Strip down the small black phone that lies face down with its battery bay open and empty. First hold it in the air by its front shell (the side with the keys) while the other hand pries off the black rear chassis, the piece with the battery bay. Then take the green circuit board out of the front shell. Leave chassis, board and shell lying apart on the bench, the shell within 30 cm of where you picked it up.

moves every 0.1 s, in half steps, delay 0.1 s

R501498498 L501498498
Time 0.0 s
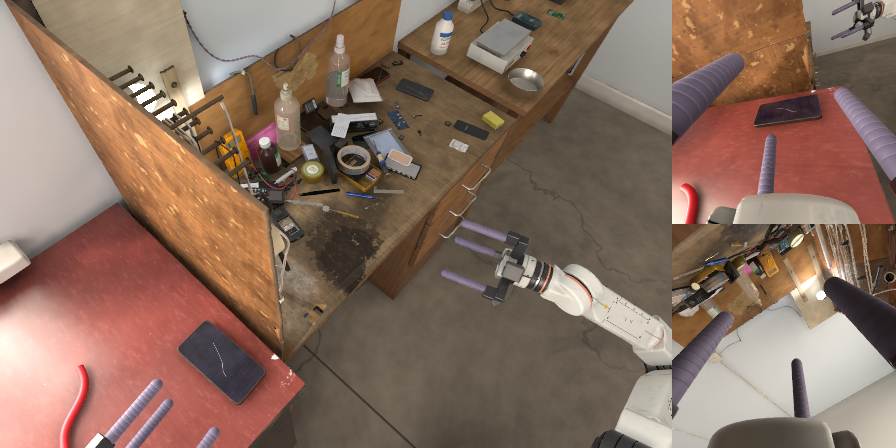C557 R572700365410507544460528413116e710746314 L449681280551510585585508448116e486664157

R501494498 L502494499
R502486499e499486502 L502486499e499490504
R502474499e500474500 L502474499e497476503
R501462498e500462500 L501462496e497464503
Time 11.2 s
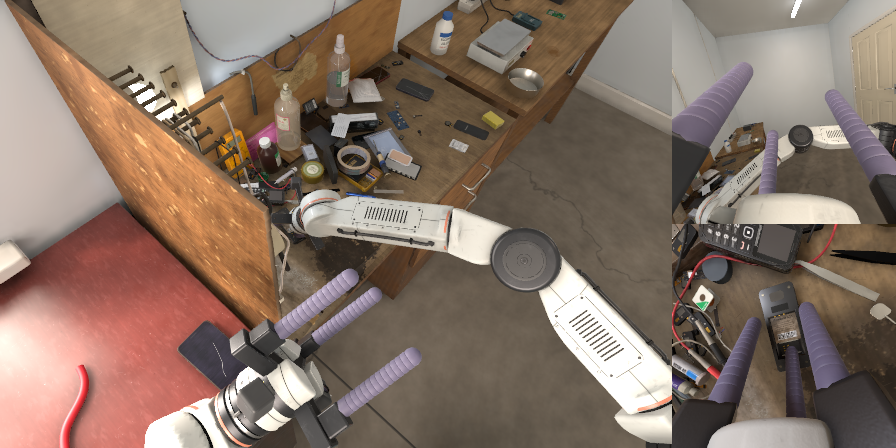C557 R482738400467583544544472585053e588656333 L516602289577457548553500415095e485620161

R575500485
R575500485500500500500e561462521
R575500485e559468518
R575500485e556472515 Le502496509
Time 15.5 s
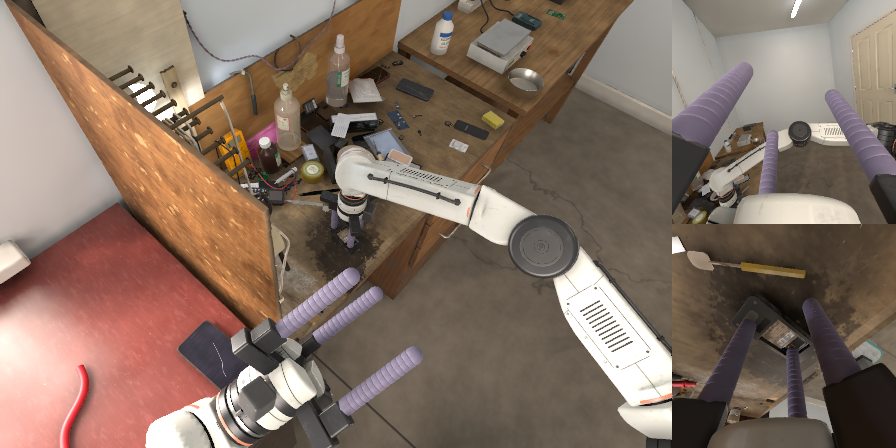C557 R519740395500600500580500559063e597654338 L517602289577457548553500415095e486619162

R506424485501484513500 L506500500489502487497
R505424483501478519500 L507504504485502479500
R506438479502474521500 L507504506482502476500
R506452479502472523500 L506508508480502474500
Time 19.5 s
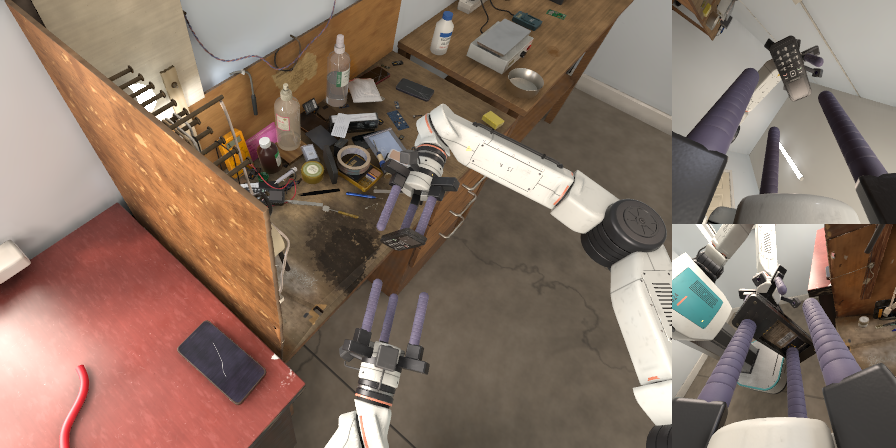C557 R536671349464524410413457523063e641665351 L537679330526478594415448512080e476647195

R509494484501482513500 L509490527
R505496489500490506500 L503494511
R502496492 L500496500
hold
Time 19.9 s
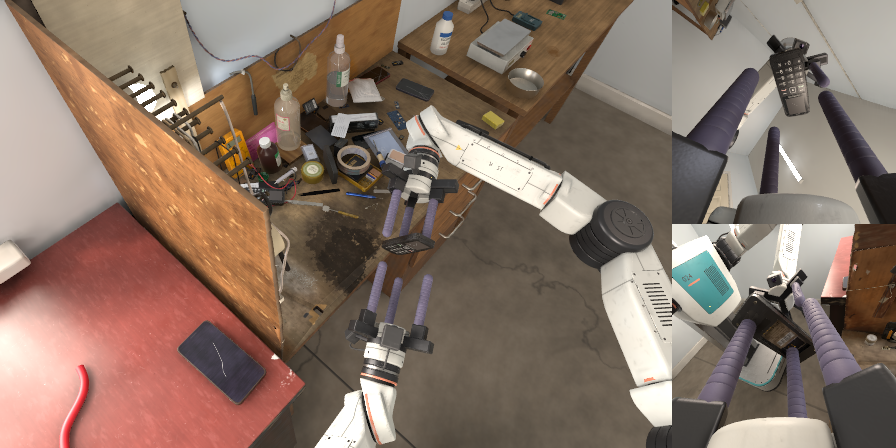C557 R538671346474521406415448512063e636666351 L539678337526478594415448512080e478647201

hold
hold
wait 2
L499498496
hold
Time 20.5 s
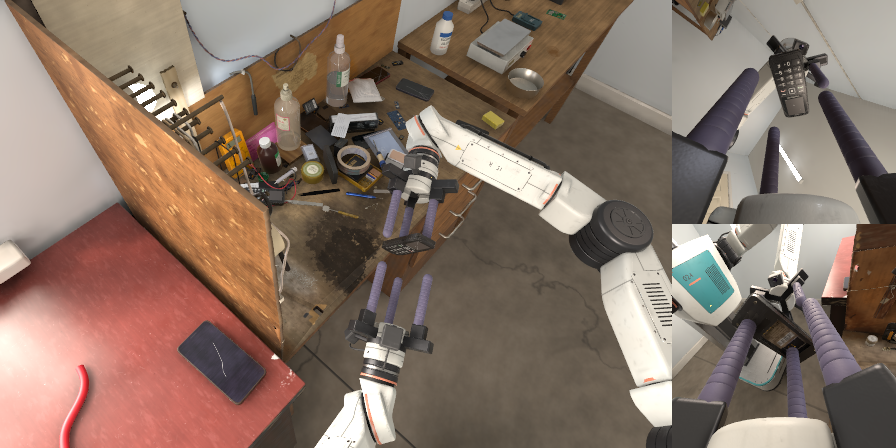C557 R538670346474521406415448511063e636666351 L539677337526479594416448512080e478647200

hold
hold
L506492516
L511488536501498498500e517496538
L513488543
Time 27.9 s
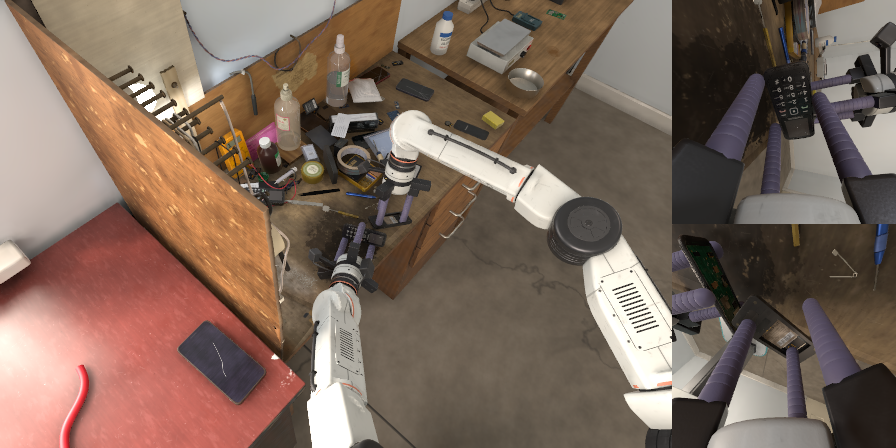C557 R543729399492596472465524591063e618658347 L526731389525529592507404528065e514658247

hold
hold
R501496490
R500496485499500498500
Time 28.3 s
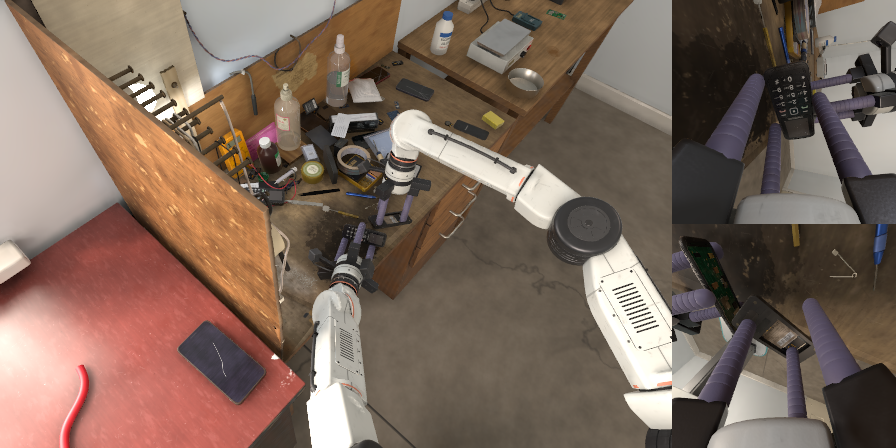C557 R543729399492596472465524591063e618658347 L526731388525529592507404528065e513658247

R499494487
R499494489
R501498490
R500502492
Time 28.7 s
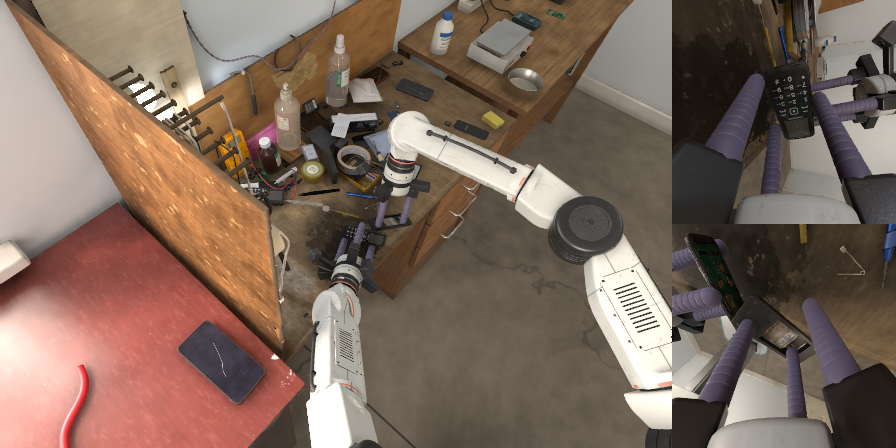C557 R542728398493596471466525591063e618658347 L526731388526529592507404528065e513658247

R500506492
R500508492
R500508494
R502506494
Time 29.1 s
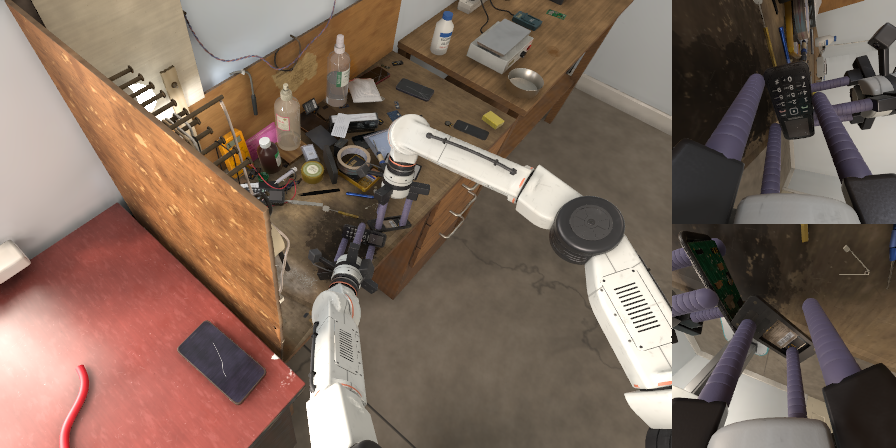C557 R542730397493595471466525591063e619658348 L526731388526529592507404528065e513658247

R502504499
R503500503
R503500505
R504500507
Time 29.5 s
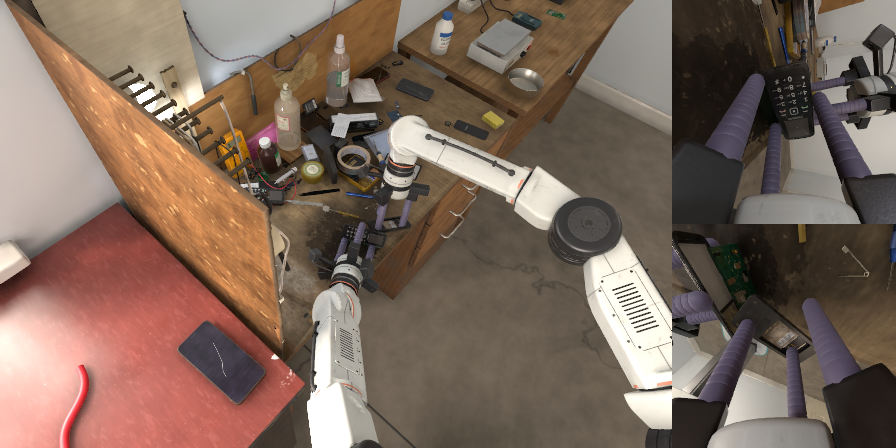C557 R543731398493595471466525591063e619659348 L526731389525529592507404528065e514658247

R506498510
R507492512
R506478514
R506466516
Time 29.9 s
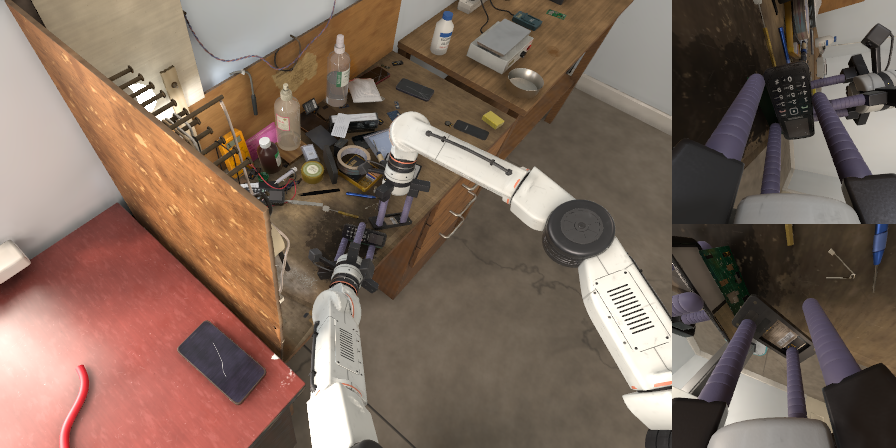C557 R544731401493595471466525591063e616660347 L526731389525529592507404528065e514658247

R505460514
R505464512
R505476505
hold
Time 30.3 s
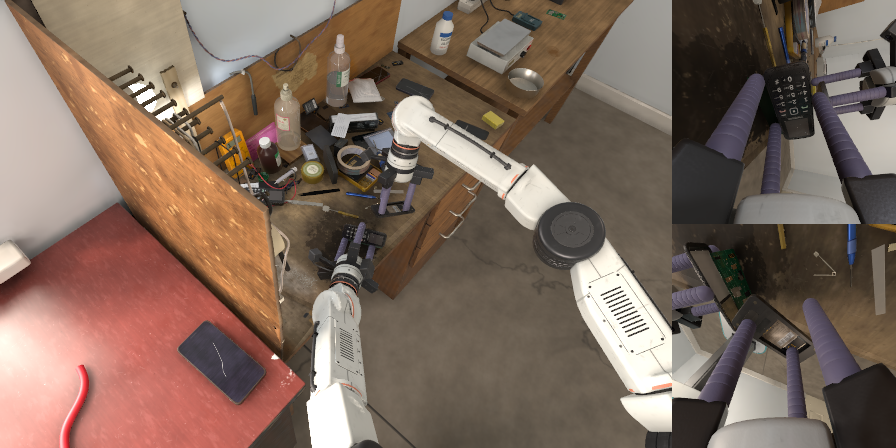C557 R544723405492595471466525591063e611660345 L526731388525529592507404528065e513658247

hold
hold
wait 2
R502498492
hold
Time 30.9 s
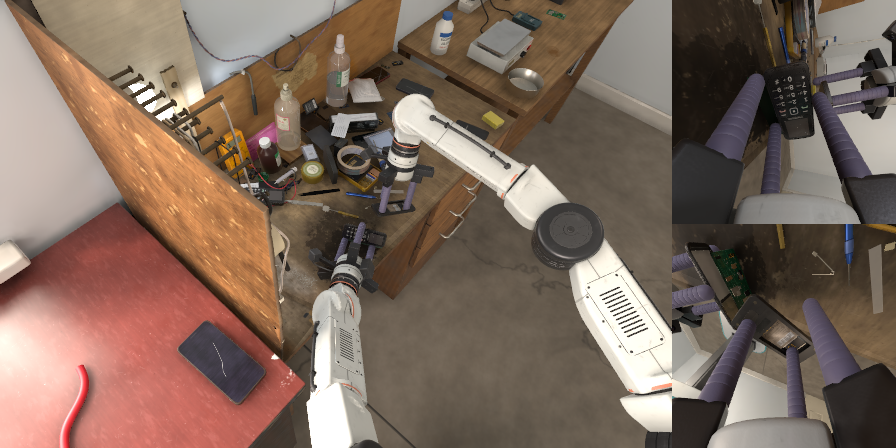C557 R544723405493595471466525591063e610660345 L526731388525529592507404528065e514658247

hold
hold
R506498500508492500500 L497494487
R510498503515484500500 L496488476
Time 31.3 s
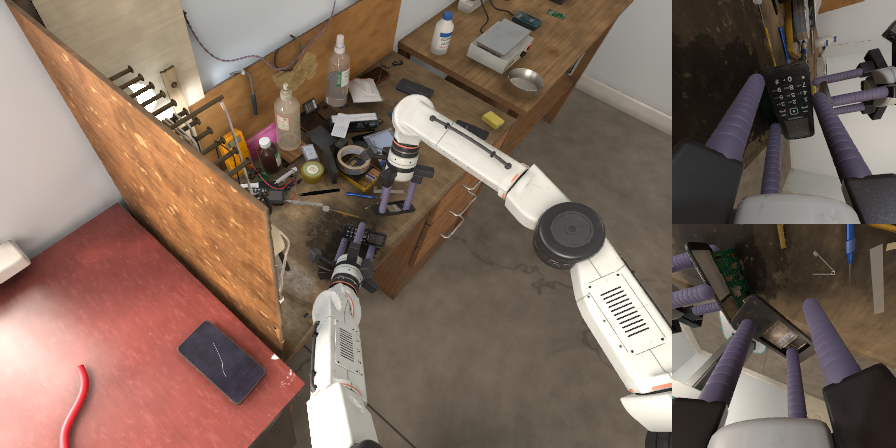C557 R544723405493595471466525591063e611659345 L526731388525529592507404528065e514658247

R511502505519480499500 L496482470
R509508507521478500500 L502480469501502496500
R510516509523476500500 L519472476504504485500
R510524509523476498500 L538460481507506473500
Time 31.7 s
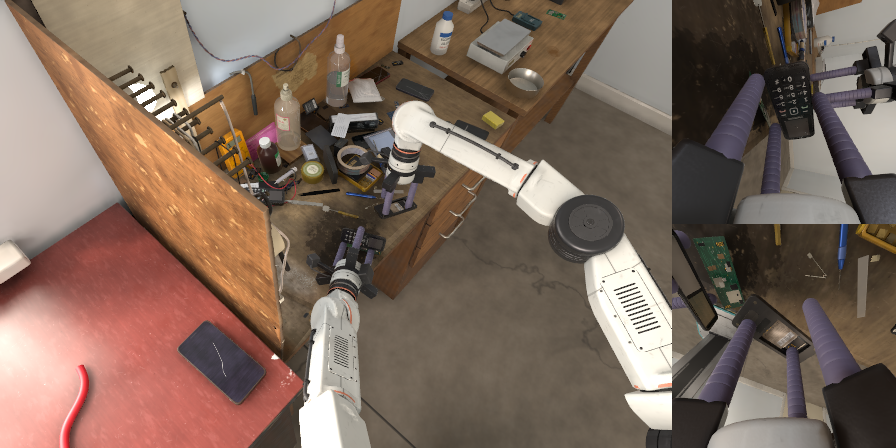C557 R546725407497599483453513587063e618655347 L525728383526529592506404528065e510653243

R508538508521478498500e521512508 L546456484508506469500
R506546508517480498500 L547456486511506468500
R505548504511488499500 L549458487511508466500e487520494
R502544501 L547458486510508465500
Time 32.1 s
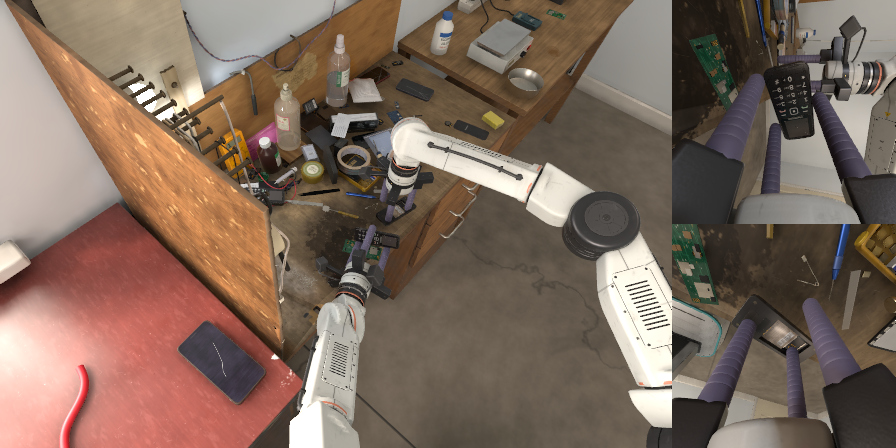C557 R548733409500600498438501579063e624655348 L534720380534517592486404523065e505654239

R501530496 L549460487509508467500
R499518496502500501510 L547462488511508468500
R501506496 L545462487511508466500
R501500498500500500506 L547464486510506465500
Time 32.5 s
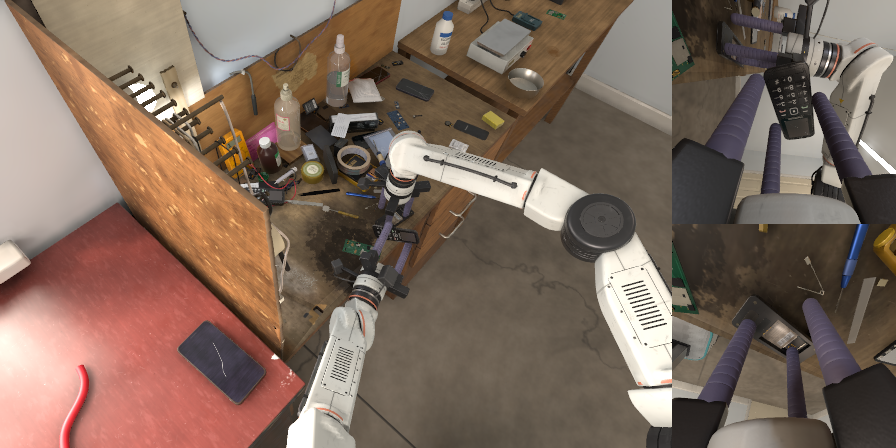C557 R548741409500600500437500578063e625658349 L544711378542501591463409518065e502658238

L547468486509506467500
L545470487509508467500e501542504
R501500496500500500505 L543472487511508468500e506542508
R501494496500500500508 L545474487511506468500
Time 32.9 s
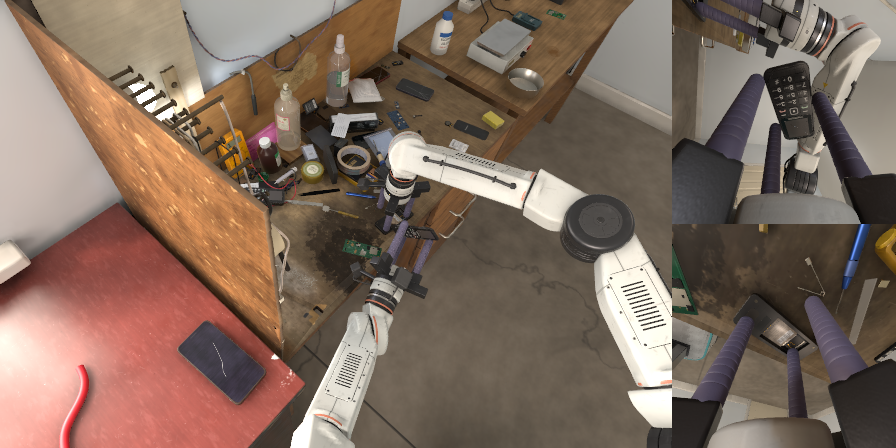C557 R548741409500600500437500578069e624658349 L555704376544484588442420515065e500666238

R501472496 L545476487510506465500
R501444496499498502509 L544476485510508465500
R508426488495492509500 L544478483509508467500
R514422479490486514500e539488502 L544480485509506467500
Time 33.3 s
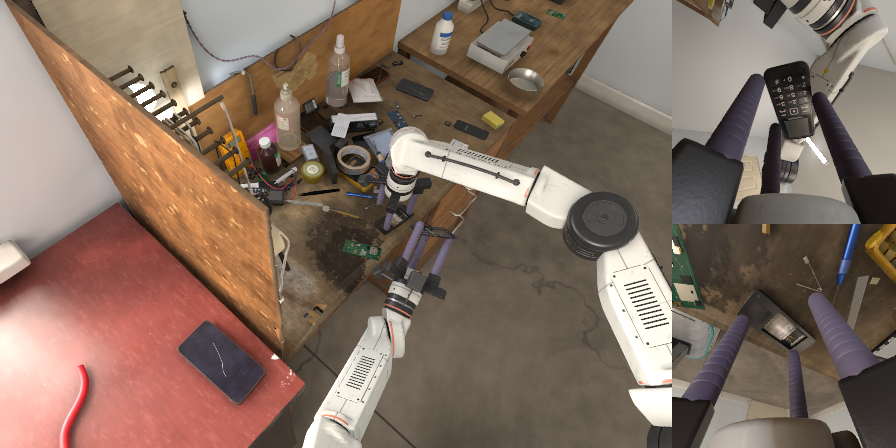C557 R548735409499600500436500577078e625655349 L564700374542467584424437513065e501677239

R520430474485482517500 L541482486510506470500e525552513
R518444472484480520500 L532486488509504474500
R518450472483478522500 L517490492504502485500
R519452470482478522500 L505496495
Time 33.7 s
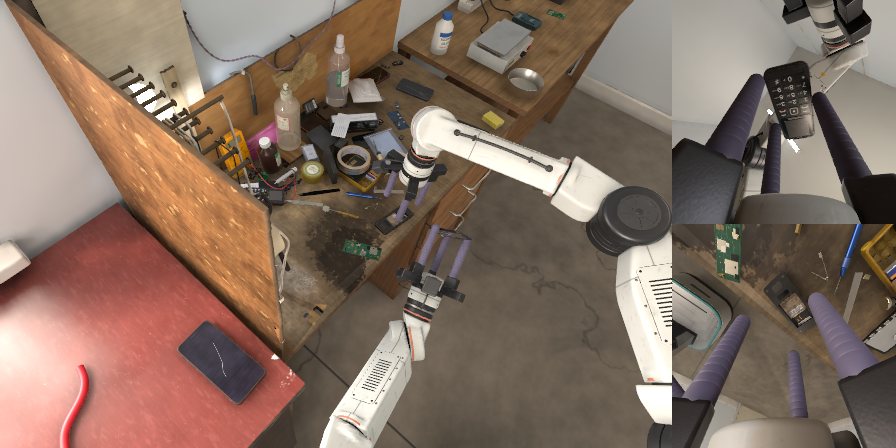C557 R551721405487599490427497569078e637652349 L573696371537452580412455513065e506687241

R519452468482478520500
R521454468482478520500
R521456468482478522500
R521458470483478522500
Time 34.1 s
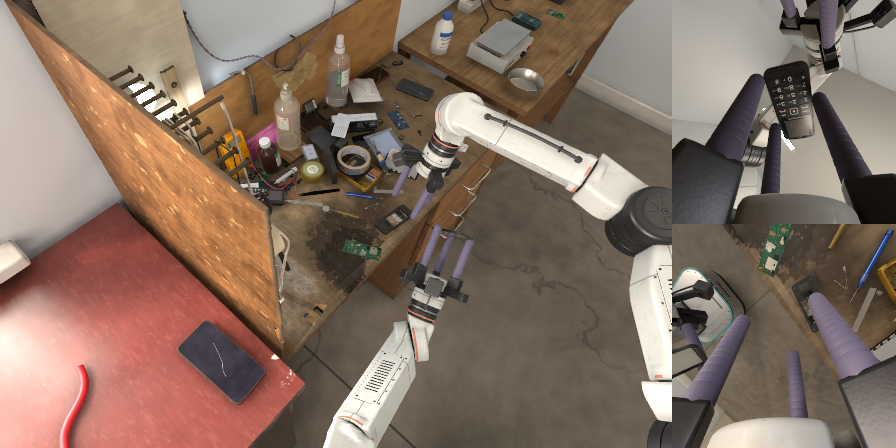C557 R556711399474593474417493556078e646653350 L573696371536451580411456513065e506688241

R521460470484478520500
R521460468482478520500
R523464469482478520500
R523466469482478522500
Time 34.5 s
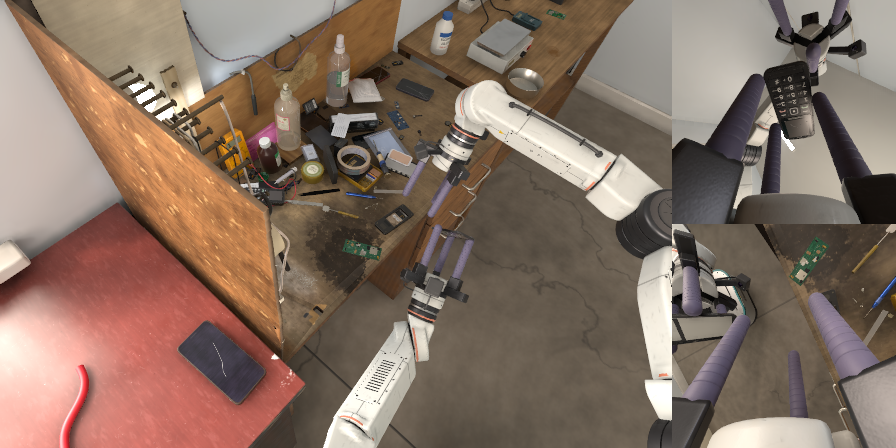C557 R560702393465584458411485543078e652654349 L573696371536451580411456513065e506688241

R523466469482478522500
R523466469484478520500
R523468469484478520500
R523470469482478522500
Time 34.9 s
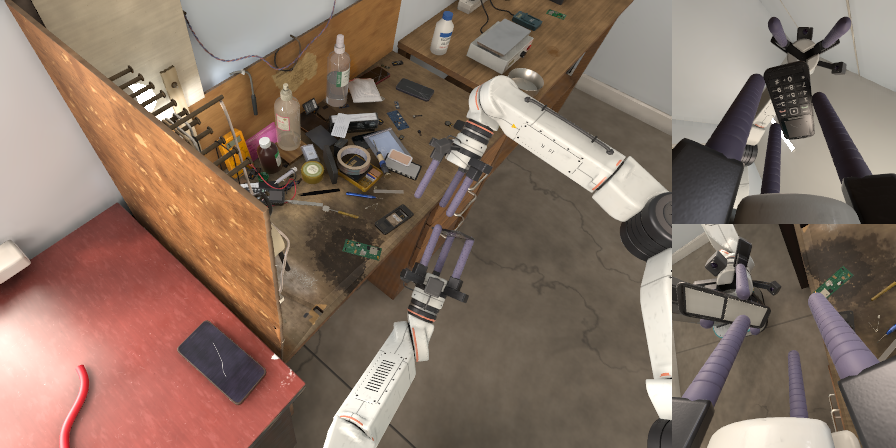C557 R565695387461571442408474530078e655656349 L573696371536451580411456513065e506688241

R523474469482476522500
R524474471484478520500
R523476471485480519500
R520480474488482515500
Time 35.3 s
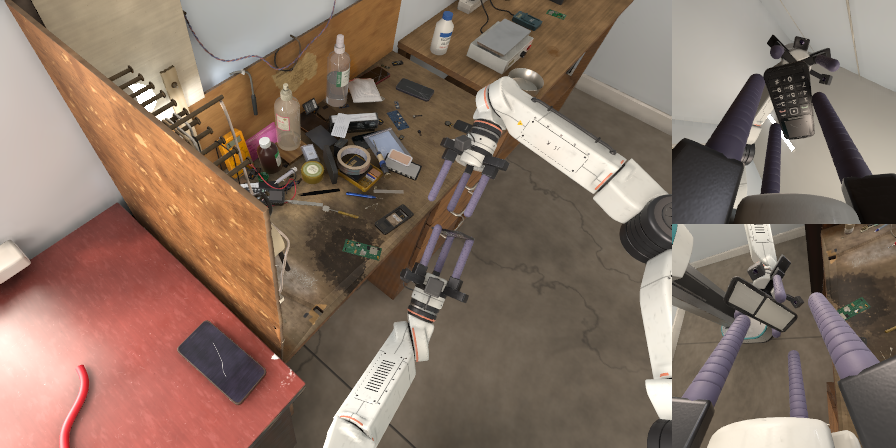C557 R570690381461557427409462519078e656659349 L573696371536451580411456513065e506688241

R511490484493490509500e488512505
R504496493497496503500
hold
hold
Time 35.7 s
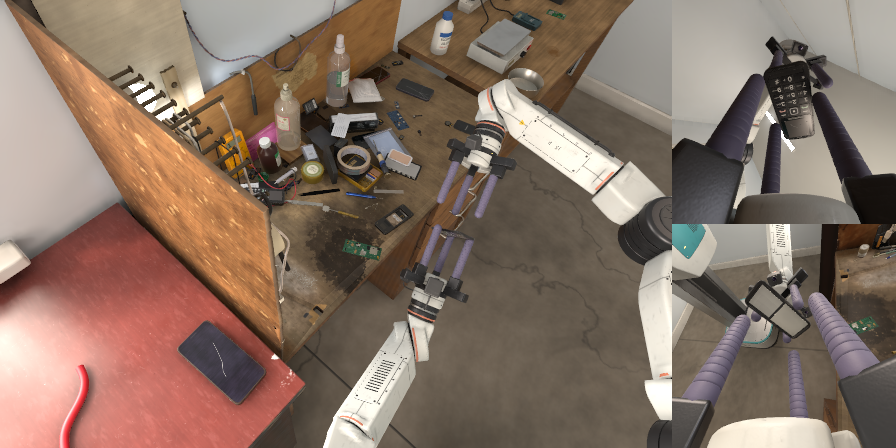C557 R573687378464549421411456514078e656660350 L573696371536451580411456513065e506688241

hold
hold
R499496496
R497496495
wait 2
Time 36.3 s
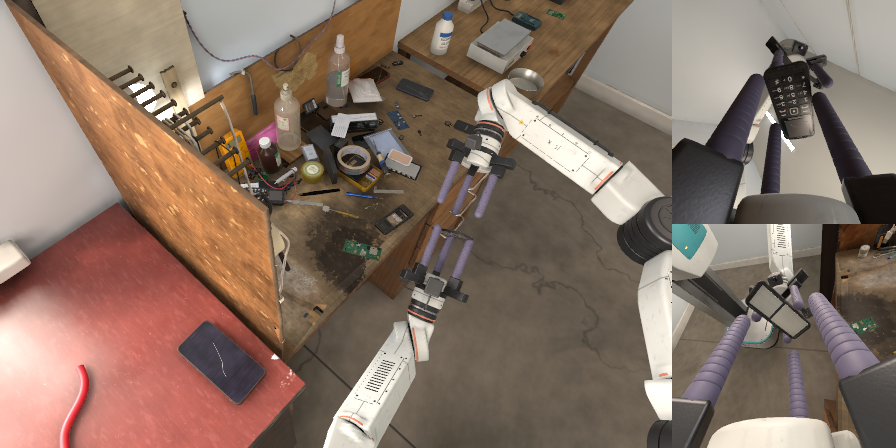C557 R573687378464549421411456514078e656660350 L573696371536451580411456513065e506688241

hold
R494508478
R486520461
R483522456
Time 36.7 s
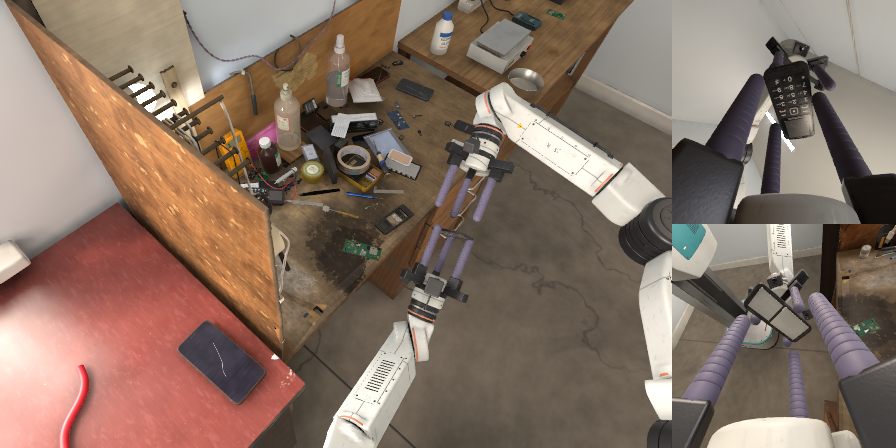C557 R572689375464549421411456513078e657661350 L573696371536451580411456513065e506688241

R484520460
R487516465
R490512475
R496506484
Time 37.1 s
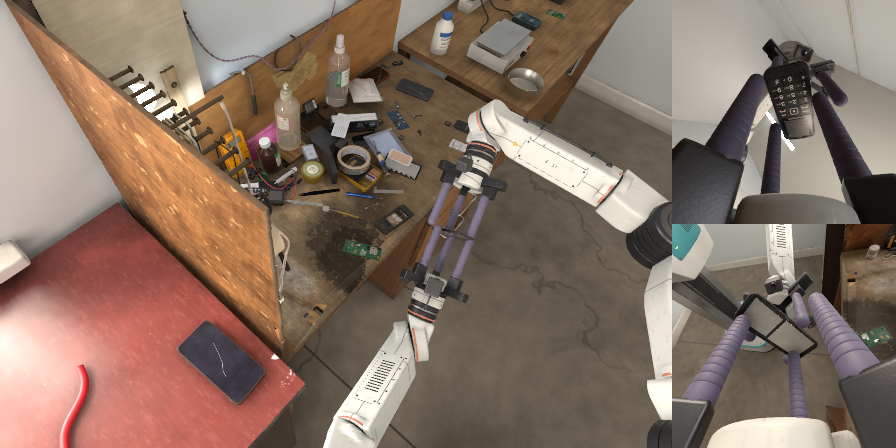C557 R568693367464549421411456513078e662663349 L573696371536451580411456513065e506688241

hold
hold
R501496498500500500472
hold
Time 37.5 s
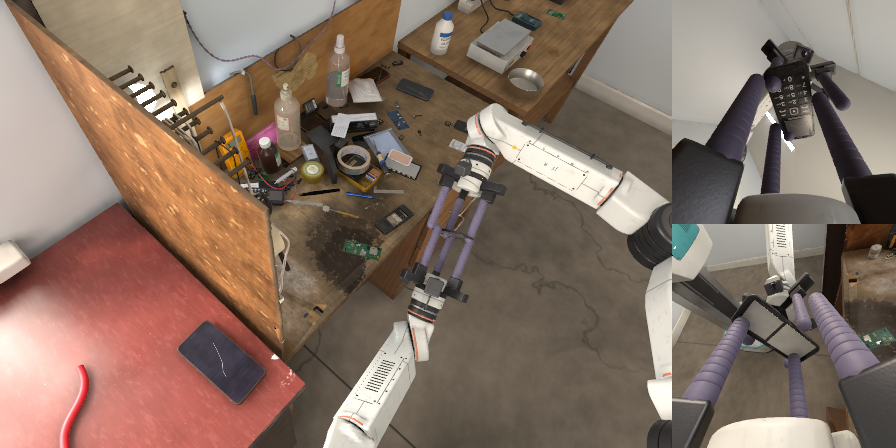C557 R568694366464549421411456514078e663663349 L573696371536451580411456513065e506688241

hold
hold
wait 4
L499498498501500498510
L499498498501500498507
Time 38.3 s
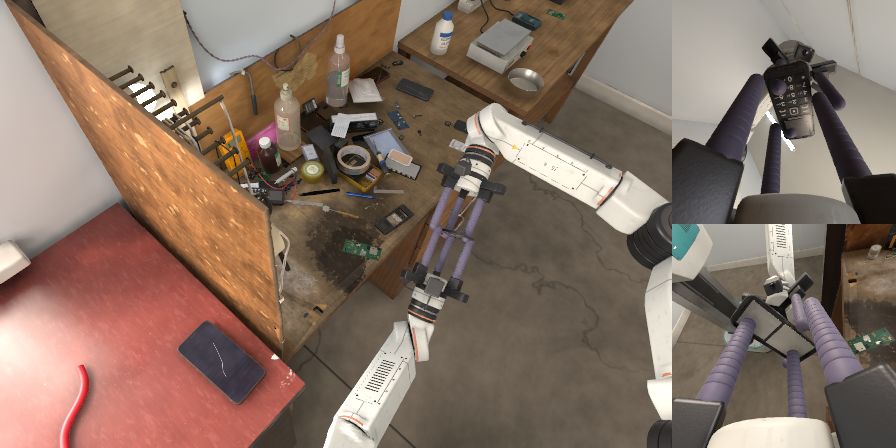C557 R568694367464549421411456513065e663663349 L574696371536451580411456513065e506688241

hold
L499496498500500500500
L501496496500500500508
hold
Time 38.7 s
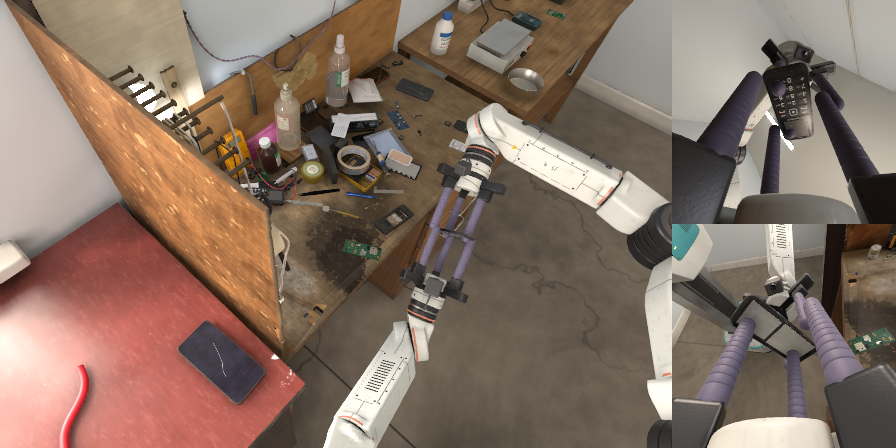C557 R568694367464549420411456514065e663663349 L573696371536451579411457514072e506688241

hold
L501498498
hold
hold
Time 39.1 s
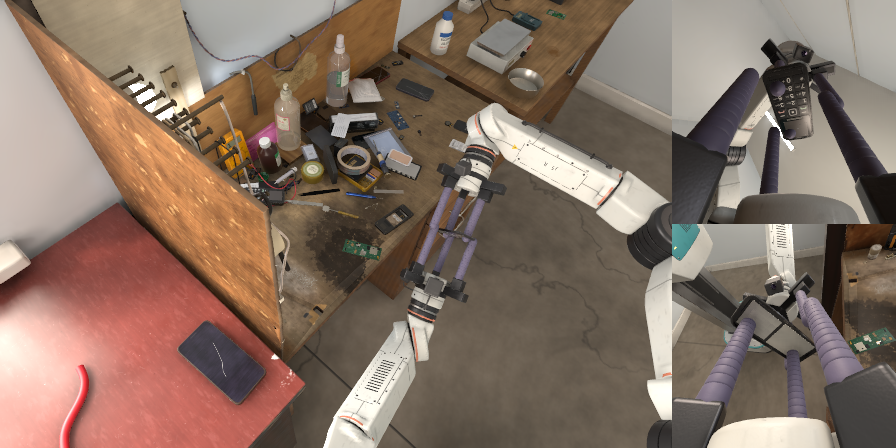C557 R568694367464549420411456513065e663663349 L573696371536451580411457514080e506688241

R503492505 L496504484
R506482522501500498500 L489516466
R490486522510500494500 L486526444500500500505
R453504506522500489500 L490534423e463516463
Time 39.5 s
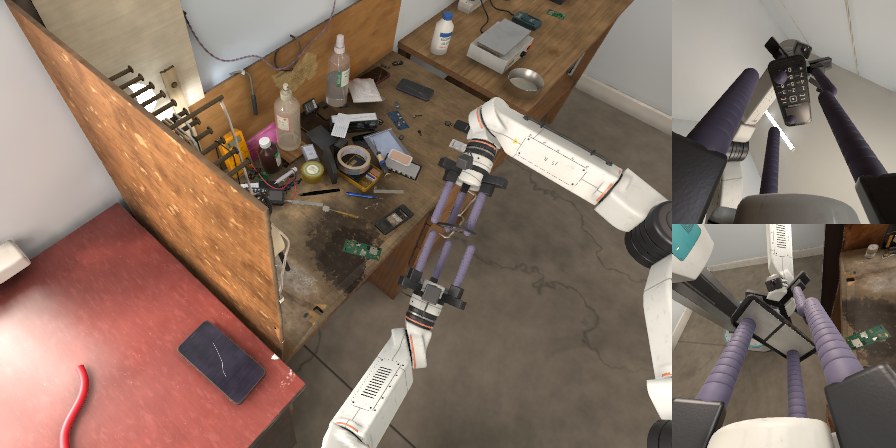C557 R569692370464550421411457514065e661662349 L572699367536451580411457513080e504690239

R428518491529500485500 L495534414502500501506e463516461
R419526484533502484500 L496532422e469518462
R419530486535502487500 L500520446e480512474
R422534489533502486500 L503508474
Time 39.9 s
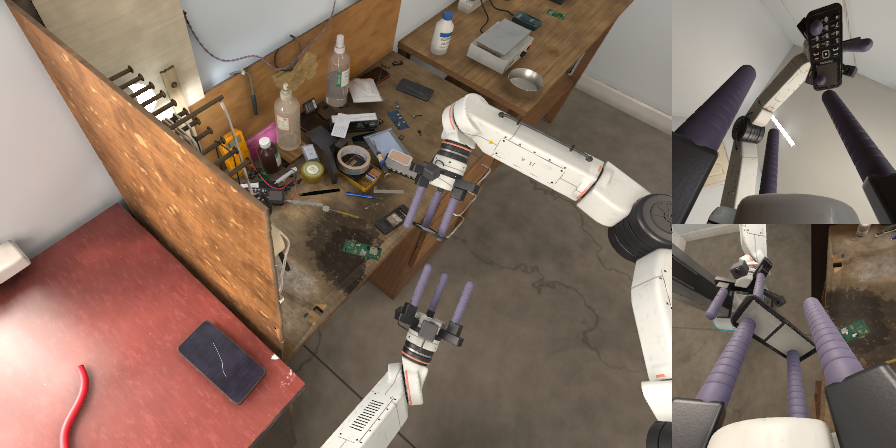C557 R553697369471569434406465505065e651658350 L570706350535451580411457513088e495693230

R422538489533504484500
R421542486533502484500e430494497
R419544486533502486500e427496494
R420548488533502486500
